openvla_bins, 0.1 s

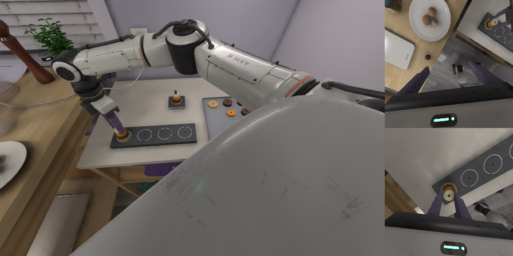R -303 0 545, 0 60 80, 82 46 -35, 34. L -419 96 177, 0 60 80, 74 -54 40, 128. Base. Head -42 53. Camera 517, 0 -60 -80

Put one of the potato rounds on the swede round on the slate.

128 129 129 128 128 128 64 128 128 128 128 128 128 255 128 128 128 128 128
